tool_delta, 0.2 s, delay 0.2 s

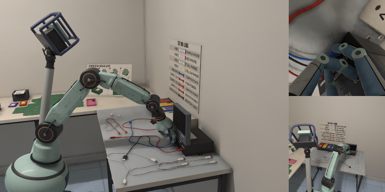R 138 682 1345, 40 91 10, 88 -42 24, 27, tips 0 28 100, 3 -3 144, -30 -9 145. Base. Camera 710, -1 30 95, 100 2 0

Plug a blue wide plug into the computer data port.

R499497499500500500499t500500502i495513497m508495498 B500500500
